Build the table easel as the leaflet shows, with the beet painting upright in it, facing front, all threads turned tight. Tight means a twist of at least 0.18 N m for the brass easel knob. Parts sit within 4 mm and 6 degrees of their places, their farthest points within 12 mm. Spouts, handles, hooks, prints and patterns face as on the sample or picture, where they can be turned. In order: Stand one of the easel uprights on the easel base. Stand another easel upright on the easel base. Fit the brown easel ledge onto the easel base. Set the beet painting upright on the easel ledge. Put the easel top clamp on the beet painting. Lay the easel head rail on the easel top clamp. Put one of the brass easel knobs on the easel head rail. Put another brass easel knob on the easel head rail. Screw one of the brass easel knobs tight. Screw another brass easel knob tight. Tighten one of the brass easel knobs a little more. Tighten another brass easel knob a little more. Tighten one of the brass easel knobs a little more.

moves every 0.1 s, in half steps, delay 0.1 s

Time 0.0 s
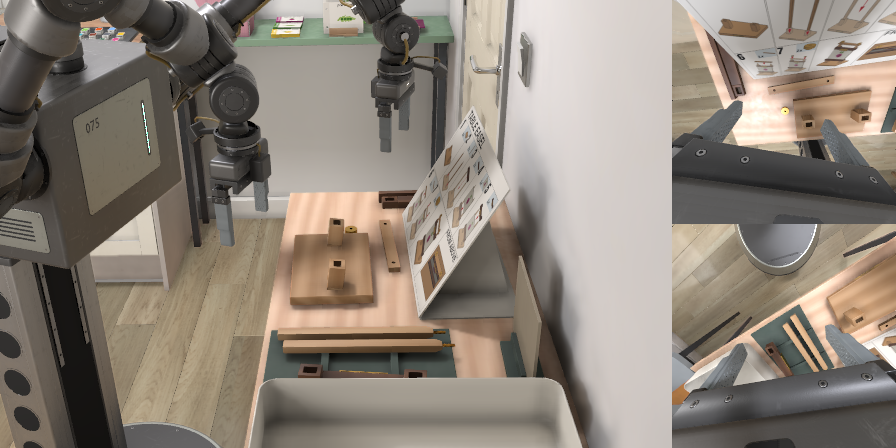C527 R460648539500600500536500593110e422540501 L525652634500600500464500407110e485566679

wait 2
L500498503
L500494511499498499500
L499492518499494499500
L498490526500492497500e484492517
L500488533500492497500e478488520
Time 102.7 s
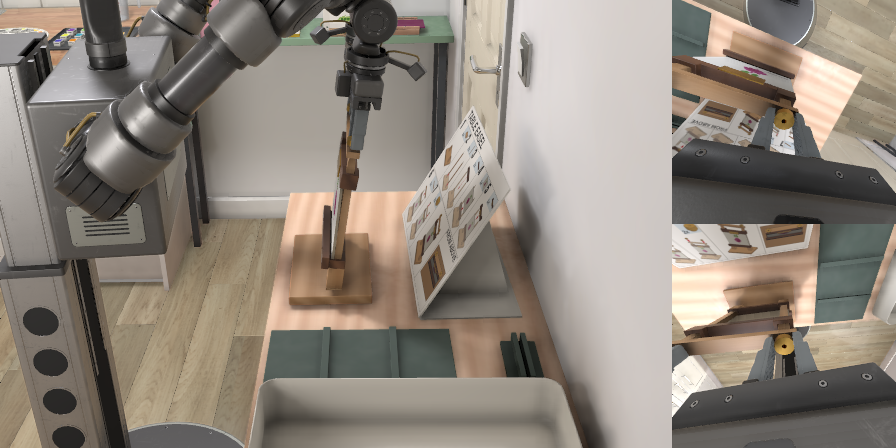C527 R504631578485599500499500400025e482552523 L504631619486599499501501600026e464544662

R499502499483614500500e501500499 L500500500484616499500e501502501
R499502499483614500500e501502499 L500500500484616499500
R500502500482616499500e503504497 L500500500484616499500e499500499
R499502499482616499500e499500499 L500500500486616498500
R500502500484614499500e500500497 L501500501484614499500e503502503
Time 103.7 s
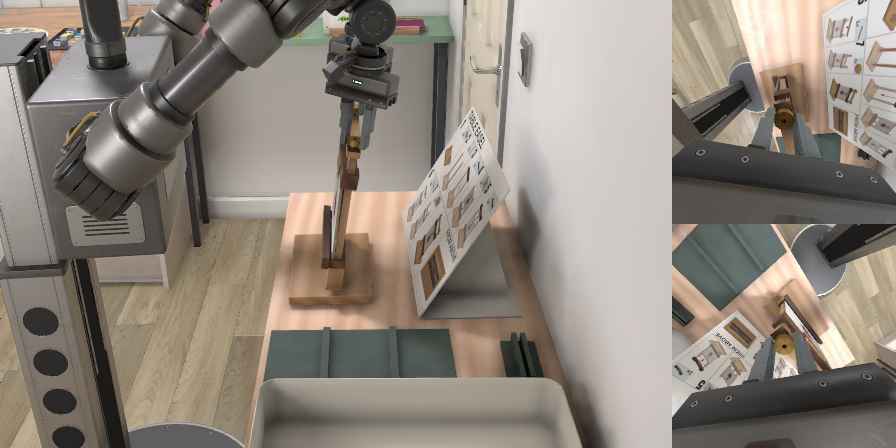C527 R504631578485599500422489562025e483553522 L505631620486599500577511438026e464543662

R500502500490572499500 L500500500490572499500e494494495
R499502499497526500510e493492499 L500500500497526500510
R500502500506462500508 L501500501506462500508
R501502501511412500500 L501500501514412500500
R501502501517388500500 L500500500517388500500
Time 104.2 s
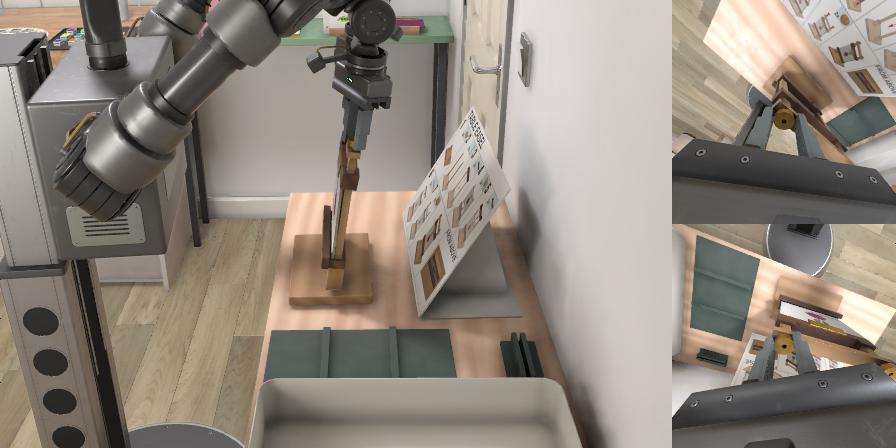C527 R504631578486599500437491577034e481551523 L505631620486599500562508422035e465544663

R501500501518382501500e478478506 L499500499517384500500
R501498499517384500500 L499500499516384501500
R500498500517384500500 L500500500516384501500
R499498501517382500500 L500500500517382500500
R500500500517384500500e476478511 L500502500517382500500
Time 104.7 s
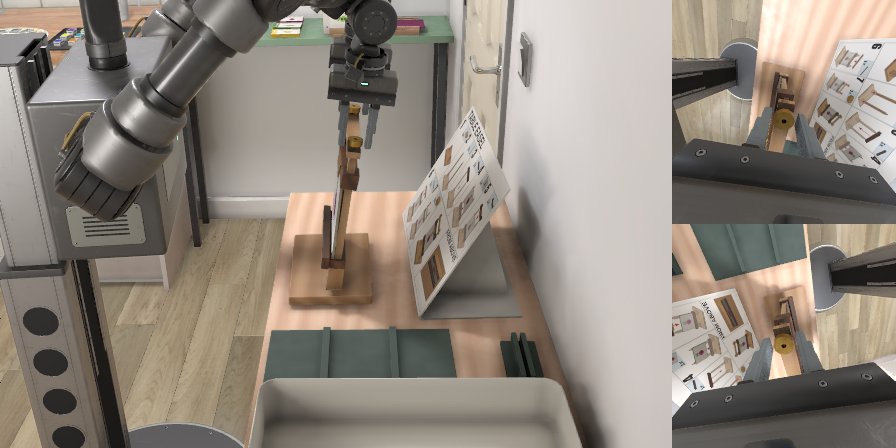C527 R504631578485599500403486481033e476546525 L504631620486599500597514518034e470549666

R501500499517384500500 L500500500517384500500
R500500500517384500500 L500500500516384501500e504504501
R497500500517382500500 L500500500516382501500
R499498499517384500500e489492506 L499500499517384500500e499498499
R500500500516386501500e500500500 L499500499517386500500e497496497
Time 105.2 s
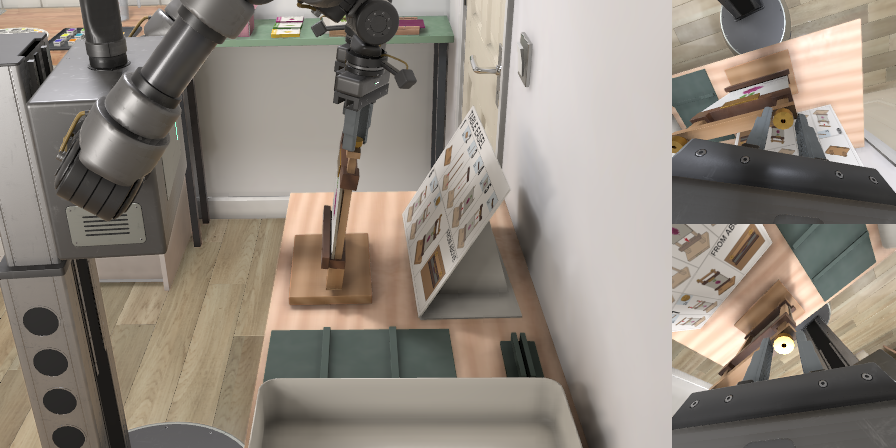C527 R504631578486599500472496404033e471542527 L505631620486599499529505596034e472551668

R501500499517384502500e504504498 L500500500516384501500e497496497
R500500500518384501500e501500499 L500500500516382501500e500500500
R500500500517384500500e501500499 L500500500516382501500e499498499
R500500500517384500500e501502499 L500500500516384501500
R499500501517384500500 L499498501517384500500e500500497
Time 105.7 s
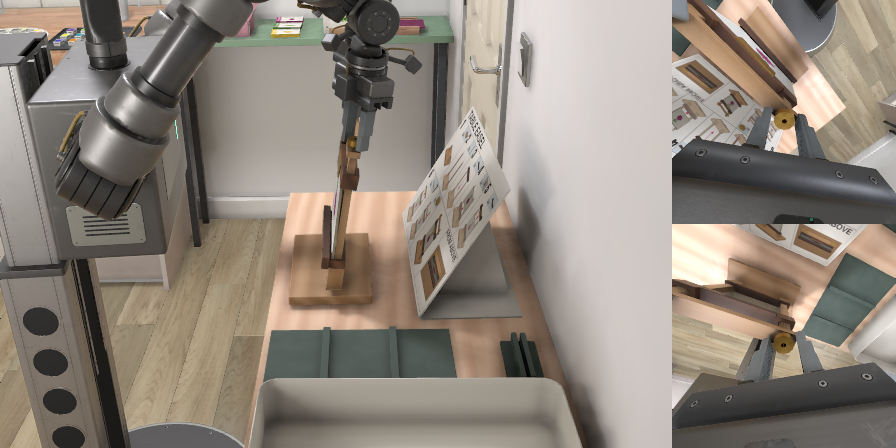C527 R504631578486599500569510429033e471542527 L505631620486599499430491571034e471551668

R500500500518382501500e499498501 L500500500518384501500e500498497
R499500499517384500500e506502497 L499500499516384501500e498496496
R500500500517384500500e503502497 L499500499516382501500e500500500
R500500500516384501500e499500501 L500500500516384501500e499500499
R500498500516384501500e501502501 L500500500516384501500e500502500
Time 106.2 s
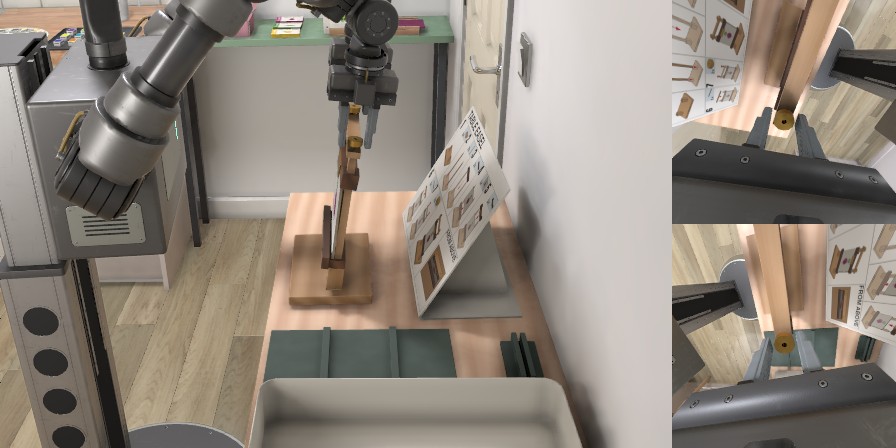C527 R504631578486599500595514529033e471542528 L504631619486599500405487471034e471551667

R500500500518384501500 L500498500517384500500e504504501
R500500500518382501500 L500498500517384500500e501502501
R500500500516392501500 L500500500516392501500
R500498500511428500500 L499500501510426501500e504506504
R500500500506468500500 L499500501503466500500
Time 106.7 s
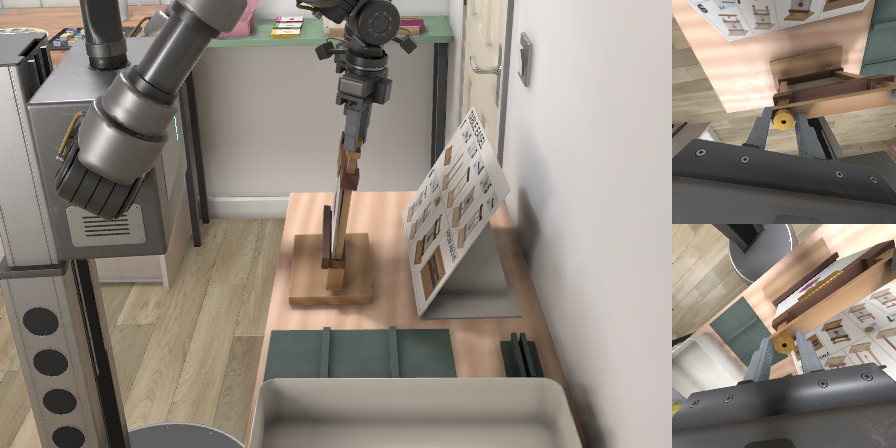C527 R504631578485599500525504597033e468540530 L504631620486599500475497403034e472552668

R500500500500490500500 L500500500
hold
hold
hold
R500500500494548500489 L500500500494546500489
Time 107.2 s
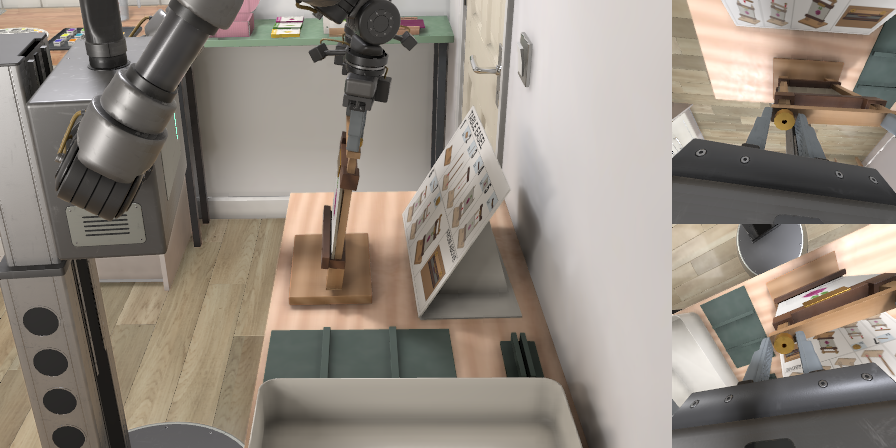C527 R504631578485599499517503599033e467540530 L505631620486599499483497402034e472552668

R500500500487594499500 L500500500489592500500
R499500499484612499500 L500500497484614499500e483480486
R499500499483612500500 L499500499484614499500
R500500500483612500500 L499500501484612499500
R500500500484612499500 L501500501484612499500e484482488
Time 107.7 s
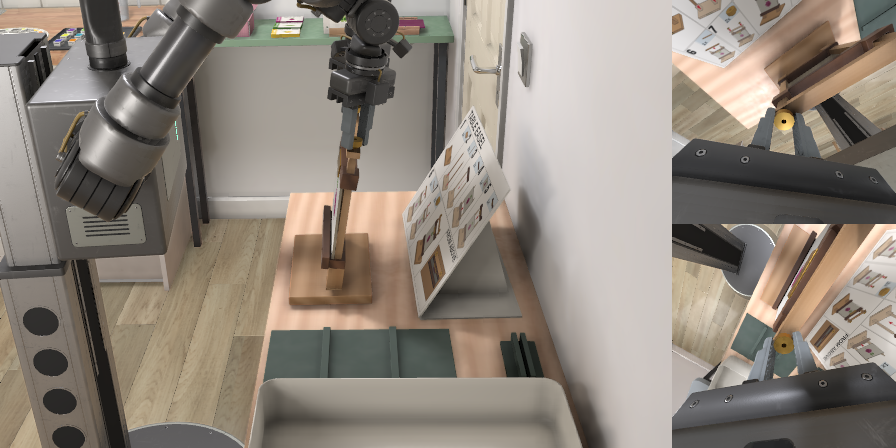C527 R504631578485599500585513551025e473544526 L504631619486599500415488449026e469548666

R500500500484612499500 L501500501484612499500
R500500500483612500500 L500500500484612499500
R500500500483614500500 L500500500484614499500e483480484
R500500500482614499500 L501500501484614499500e488488489
R500500500483614498500 L500500500486614498500
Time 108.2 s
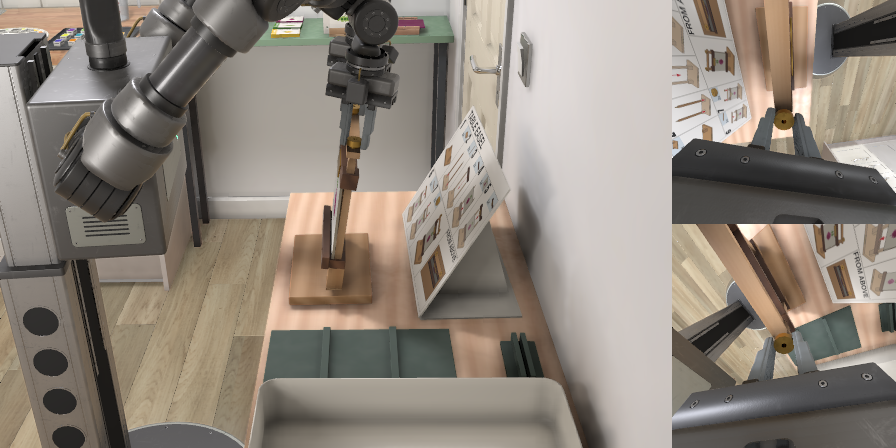C527 R504631578485599500586513451025e479549524 L505631620485599499414488549026e465544662

R500500500483614498500 L500500500483614498500e501500501
R500502500483612500500 L500500500484614499500
R501502501483614500500e513514498 L500500500484614499500e500502503
R500500500483614500500e503504500 L500500500484614499500e502504504
R500500500484612499500e497498500 L499500501484612499500
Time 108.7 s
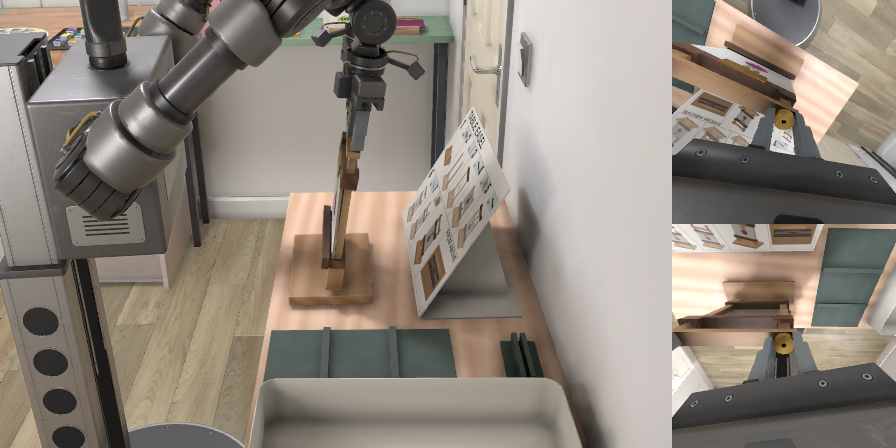C527 R504631578485599500500500400025e482552522 L505631619486599500500500600026e465544663

R500500500484612499500e501500499 L499500501484612499500e501500501
R497500500483614500500e501500499 L500500500484614499500
R500502500483612500500e503502500 L501500501486614500500e504502498
R500502500484614499500e497498500 L501500501484616499500
R500502500484614499500 L500500500484614499500e500500500
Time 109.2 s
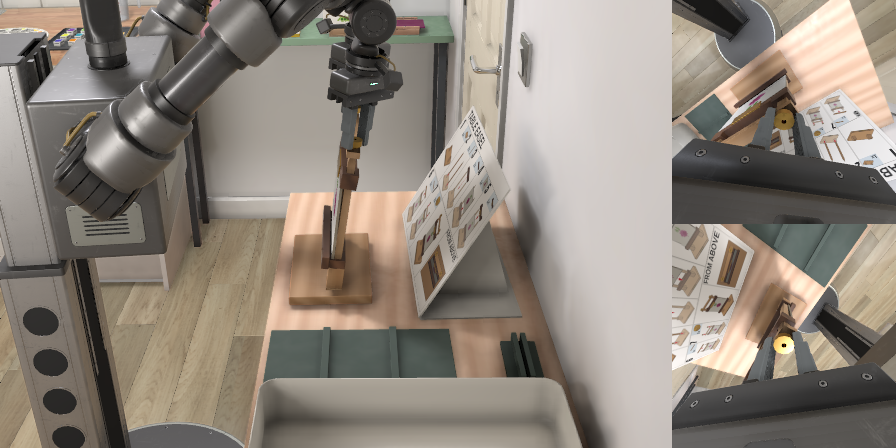C527 R504631578485599500414487450025e482552522 L504631620486599499586513550026e464544662

R500500500484612499500e501502499 L500500500484612499500
R501502501483612500500e500500500 L500500500484612499500e500500500
R500502500483614500500e497498500 L500500500486612498500e503504503
R500500500483614498500 L501502501484614499500
R500502500484606499500e501502499 L500502500484608499500
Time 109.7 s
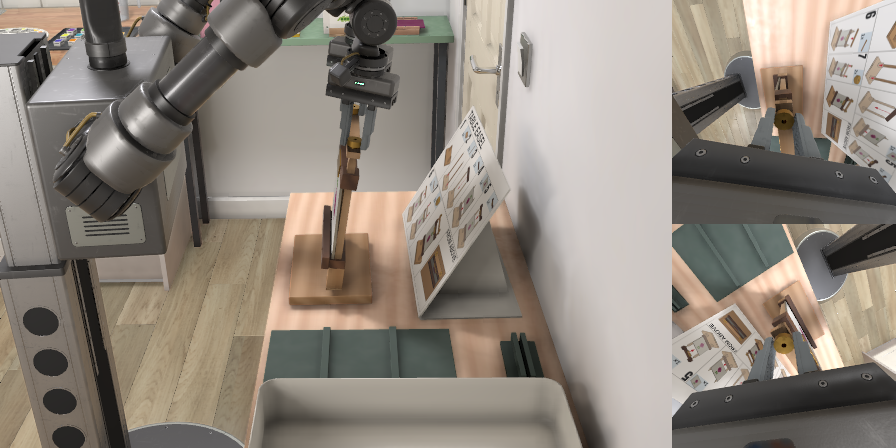C527 R504631578485599500414487550025e483553522 L504631620486599500586512450026e464544662

R500502500490572499500 L500500500490572499500
R500502500496526499510 L500500500497524500510
R500502500506462500508e490490502 L501502501506462500508
R500502500513412501500 L501502501513412501500
R500498500517390500500 L500500500516390501500
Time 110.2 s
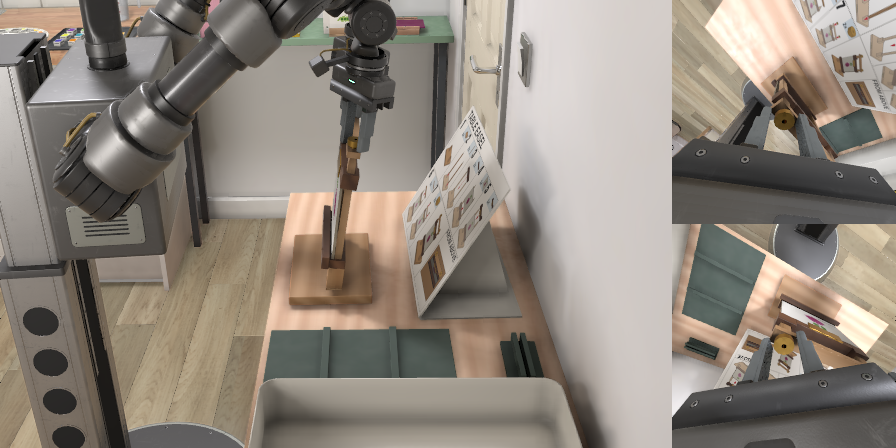C527 R504632578485599500427489567035e481551523 L505632620486599500573510433034e464544662

R500498500517386500500 L499498499517386500500
R500498500517384500500e478476509 L499500499517386500500
R500500500517384500500 L500500500517386500500
R500500500517386500500 L500500500516386501500
R500500500517388500500e478482509 L500500500516386501500
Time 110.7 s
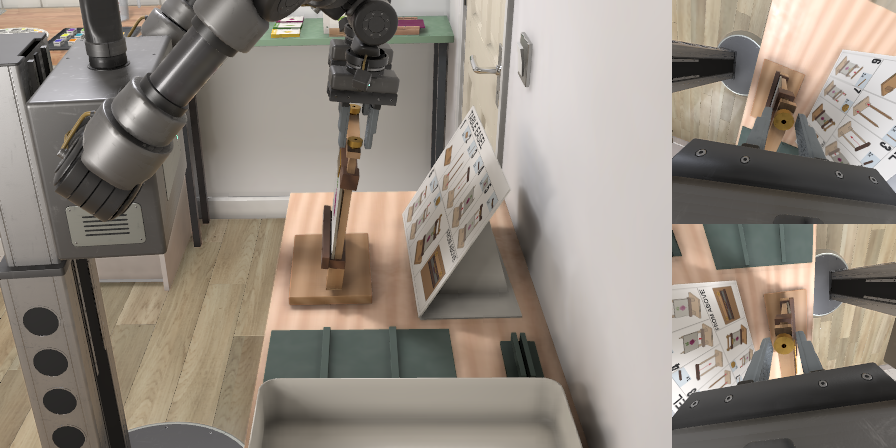C527 R504632578486599500406486468033e476546525 L504631620486599500594513531034e469549666

R500498500517384500500 L500500500517384500500
R499498499517386500500 L499500501517386500500e510514507
R499500499516386501500 L499500501516386501500e503502503
R500500500517384500500e490492507 L500500500516384501500e500500500
R500500500517386500500e501500499 L500500500517384500500e500498497
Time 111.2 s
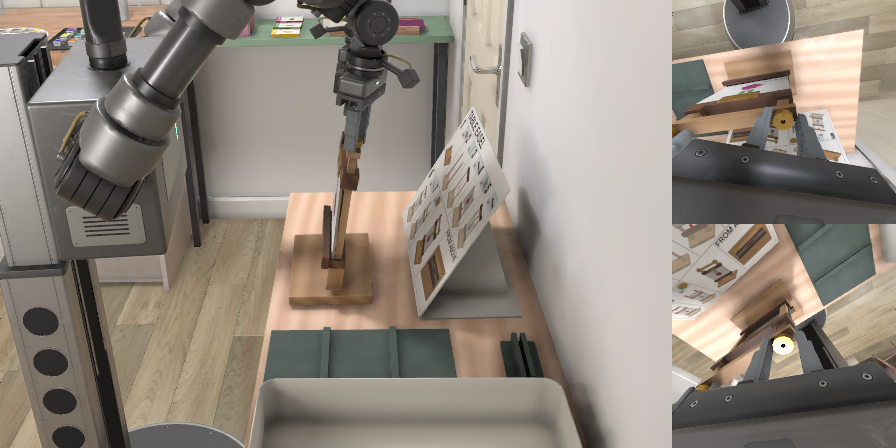C527 R504631578485599500472496404033e471542527 L505631620486599500529504596034e471551668

R500500500518386501500 L501500499517384500500e501500499
R500500500518384501500e499500501 L500500497516384501500e499498499
R500500500517384500500e504504498 L499500499516386501500e500500500
R500500500517386500500e504504498 L499498501516386501500e499498499
R500500500517386500500e500500500 L500498500516384501500
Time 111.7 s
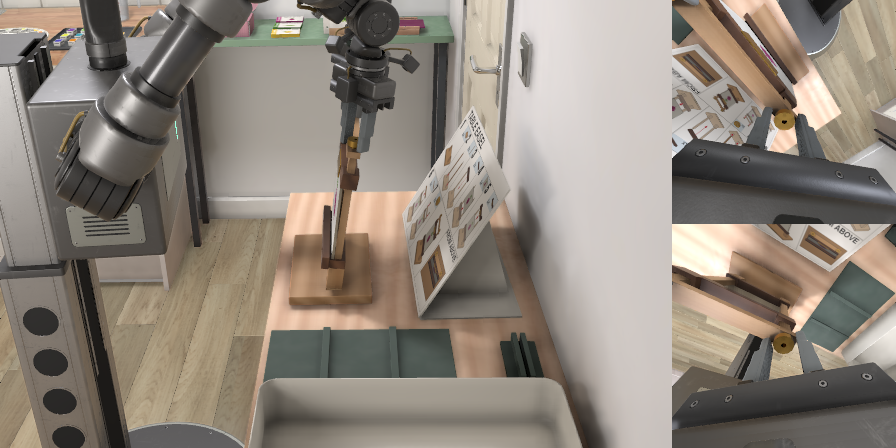C527 R504631578486599500577511437033e471542527 L505631619486599500424490564034e471551667

R500500500517384500500e500502500 L500500500516384501500e500500500
R500500500517384500500e499498501 L500502500516386501500
R499500499516386501500e499498501 L499500501518386501500e498496496
R499500499516384501500e501500501 L500500500518384501500e500500497
R500500500517386500500e501502499 L499500499516386501500e497496497
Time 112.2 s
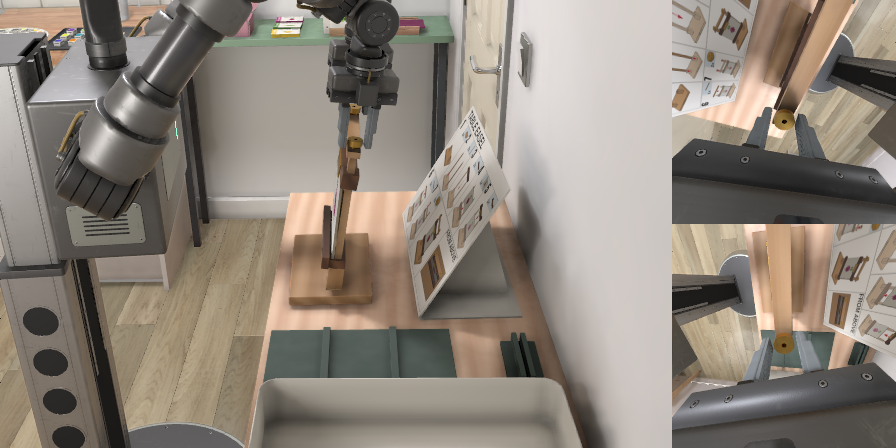C527 R504632578485599500592514538033e471542528 L505631620486599500408487463034e472551667

R500500500517386500500e499500499 L499500499514386500500
R500498500517384500500 L500498500516384501500e506508505
R499498501516392501500 L500500500516390501500e501500499
R499500501510428501500 L500500500511428500500
R500500500504466501500 L499500501506468500500
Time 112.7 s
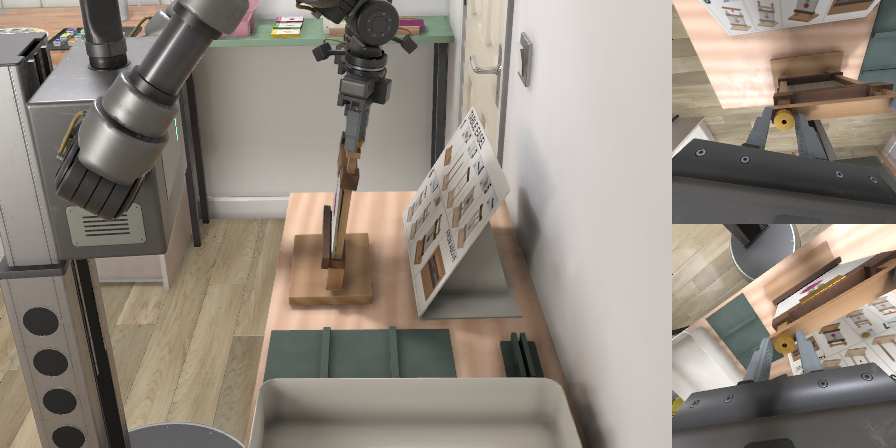C527 R504631578486599500518503598033e469540529 L505631620486599500482497402034e472552667

L500500500500490500500
hold
hold
R499500499
hold
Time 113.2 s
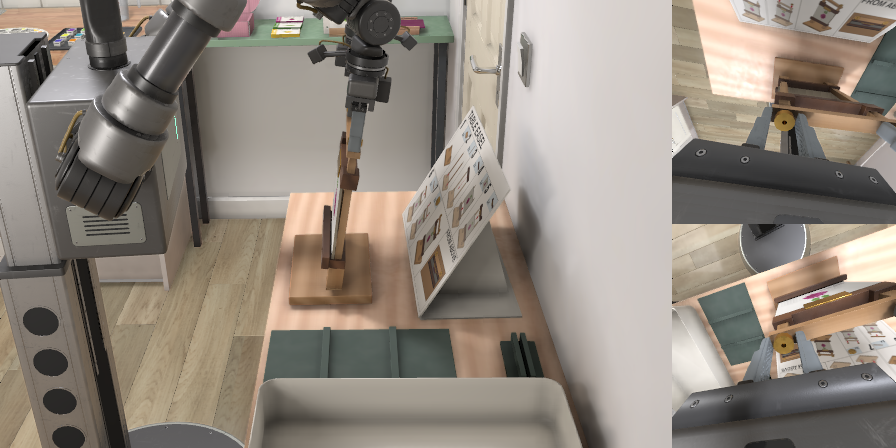C527 R504631579485599500510502600033e469540529 L505632620486599499490498401034e472552668

hold
hold
hold
hold
R499500499493546499489 L499500499494548500489
R499500499487594499500 L499500499487594499500e486482489
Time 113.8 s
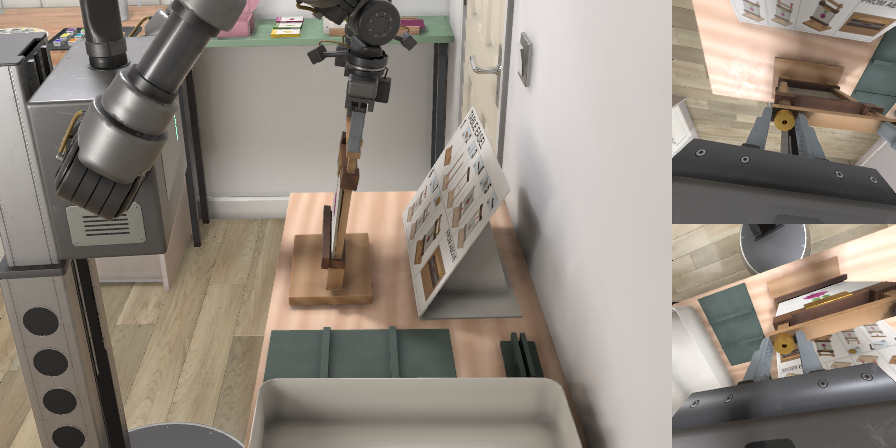C527 R504631578485599500513502599033e469541529 L505631620486599499486498401034e472552668

R499500499484614499500 L500500500484612499500
R501500499483614500500 L500498500484614499500
R500500500483614500500 L500498503484616499500e483480486
R500500500483614500496 L500500503484614499497
R499500499482616499500 L500500503484616499500
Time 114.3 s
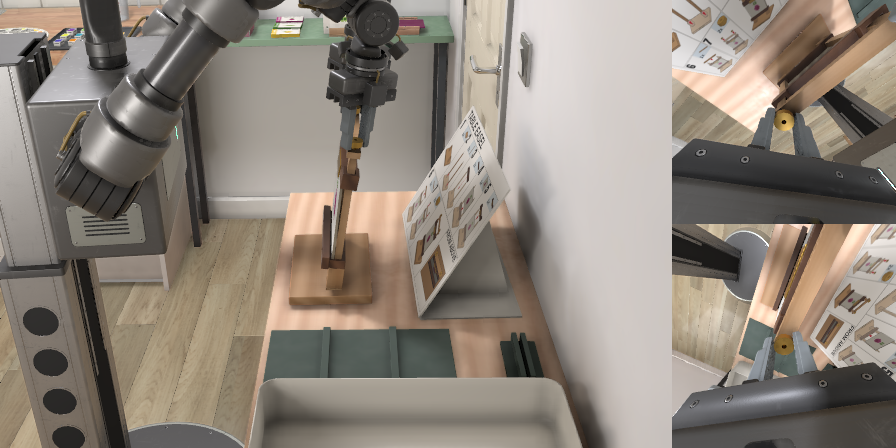C527 R504632578485599500591514539026e475545525 L504632619486599499408487462026e468547665

R500500497482616499500 L500500503486616498497e481480482
R501500499482616499500 L501500501486616498497
R499500499484616499500 L500500503486616498500e491492492
R499500499483616498500 L500500503484616499500e501500501
R501500499482614499500 L501500501484614499500
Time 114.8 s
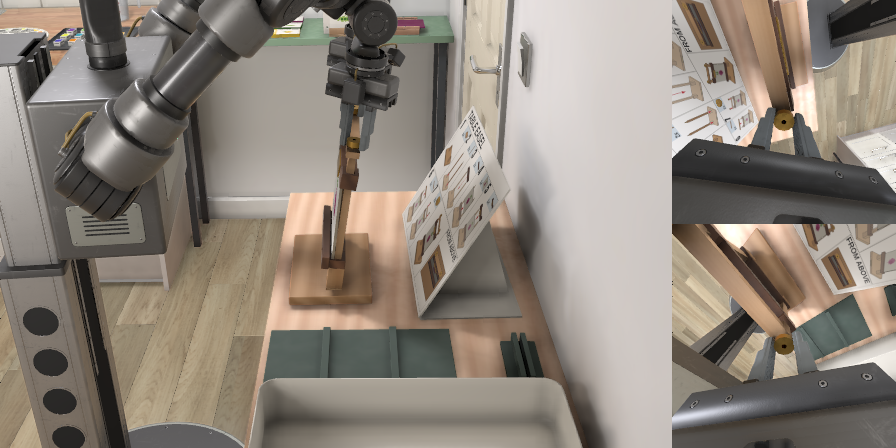C527 R504632578486599500577512437025e481551522 L504632619486599500423489564026e465544663

R501500499483614500500e514516500 L501500501484614499500e500500500
R500500500483614500500e504508498 L499500501484614499500
R499500499482616499500e503504500 L499500501484616499500e501502501
R499500499482616499500e499498501 L499500501484616499500e504504504
R500500500482614499500e500500500 L501500501484614499500
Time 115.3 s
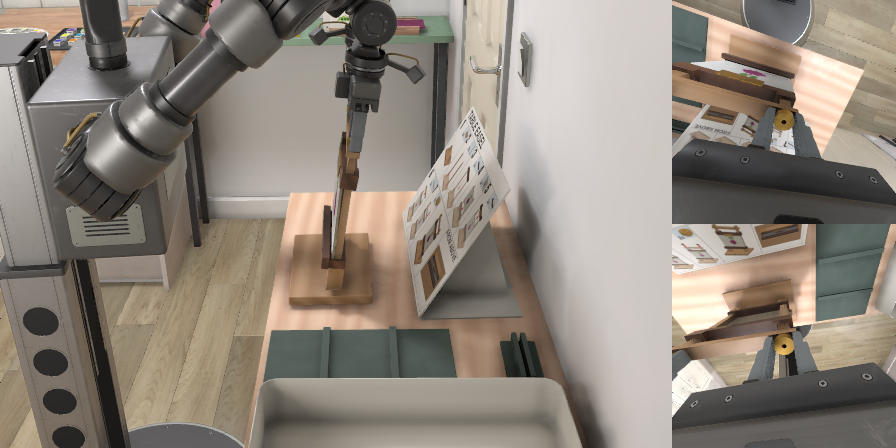C527 R504632578485599500483498402025e483553522 L504632619486599499517503598026e465544663

R500500500483610500500e497496503 L501500501484610499500e497498494
R500500500487584499500 L500500500490584499500e503504500
R500500500493556499500 L500500500493558499500
R500500500494540500500 L500500500494542500500
R500500500494538500500e499496501 L500500500496538499500
